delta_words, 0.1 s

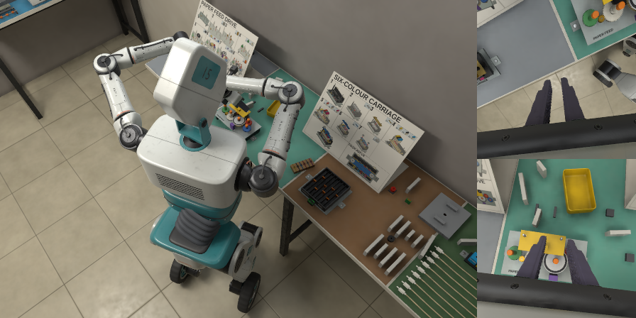R -52 1223 1120, 36 88 31, 65 0 -76, 39. L -273 1213 1221, 0 100 0, 39 0 -92, 19. Base. Camera 2150, -5 82 57, 100 6 0

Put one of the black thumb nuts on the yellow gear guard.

R right 37 up 3 near 35 tipnear 1 tipleft 1 L right 0 tipaway 0 B500500500
